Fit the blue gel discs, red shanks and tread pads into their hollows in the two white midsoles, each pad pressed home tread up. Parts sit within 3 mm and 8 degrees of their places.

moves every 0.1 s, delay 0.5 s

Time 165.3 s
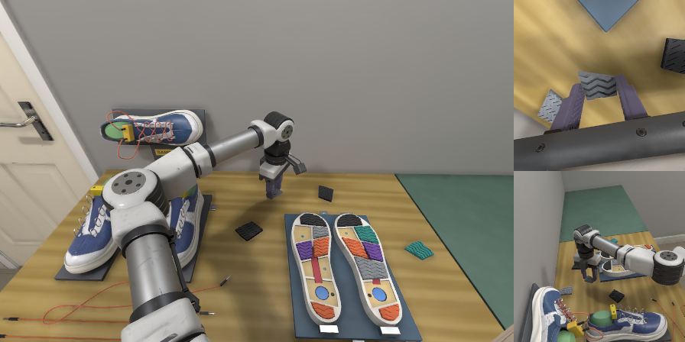C538 R513626381500600499443499418042e445572323

R543503469500523500500
R541504470499522500500
R536506474499519500500
R528508479500515499500
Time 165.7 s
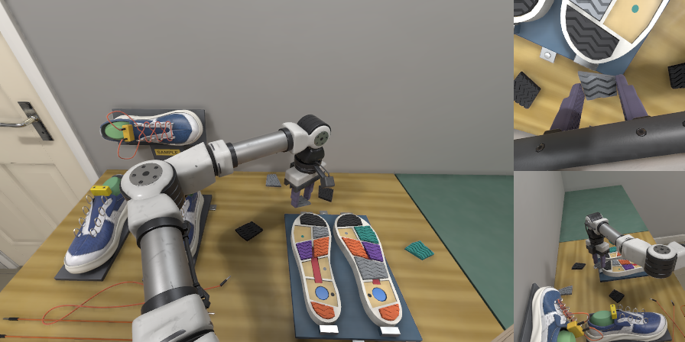C538 R532623367499600499418499443042e452570326

R518509487500510499500
R509508494500505500500
R503505498
hold
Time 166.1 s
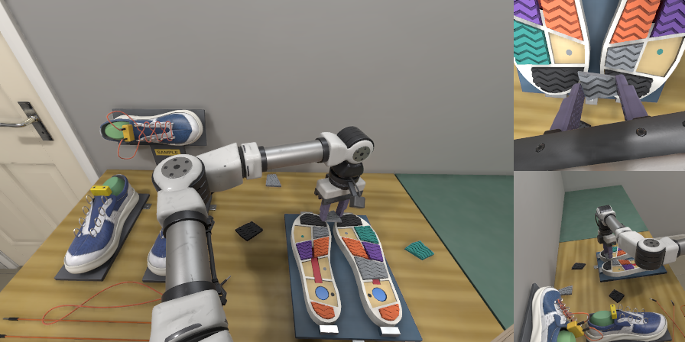C538 R551625354499600499403498475042e464570331

hold
hold
R500502500500501499500
R499504500
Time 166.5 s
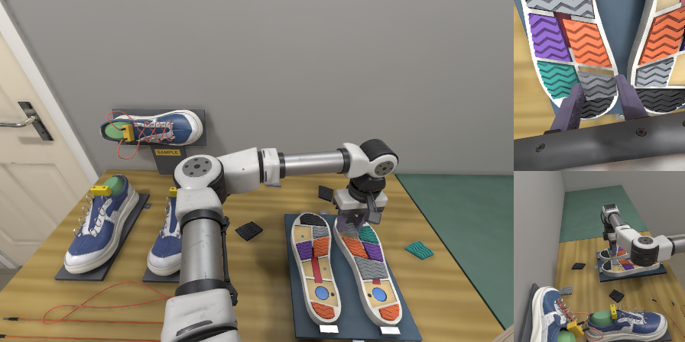C538 R559628347499600499400499491042e471572333

R499504500
R500503500
R500503500
R500503500
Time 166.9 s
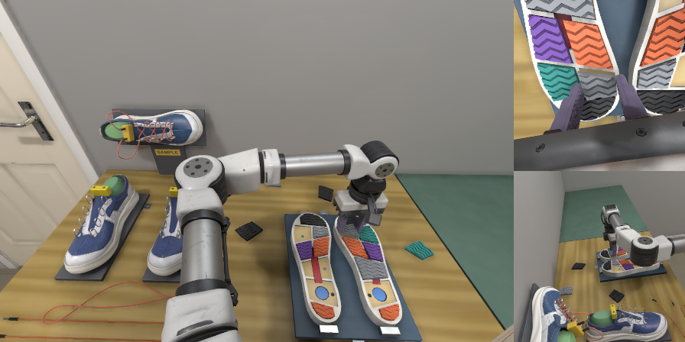C538 R559629347499600499400499491042e471572333

R500502500
R500502500
hold
hold
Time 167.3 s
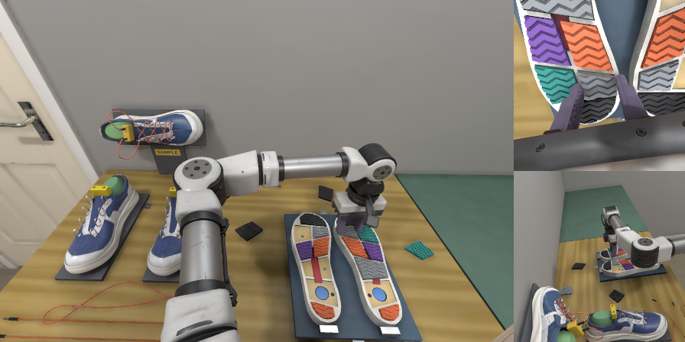C538 R559630347500600499400500492042e470573332

R500500500500500500510
R500500500500500500506
hold
hold
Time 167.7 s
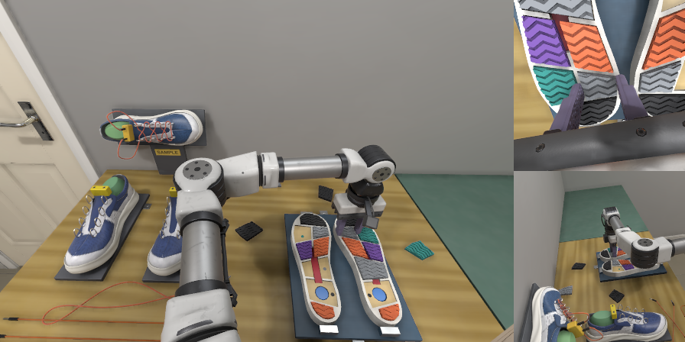C538 R559631347500600499400500492042e470574333

hold
hold
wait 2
R500496500
R500494500500500500496
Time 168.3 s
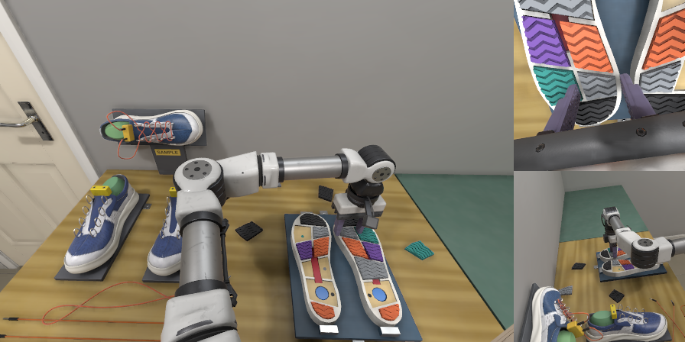C538 R559631347500600499400500492052e470574333

R500495500
R500498500500500500480
hold
R500501500
R500503500
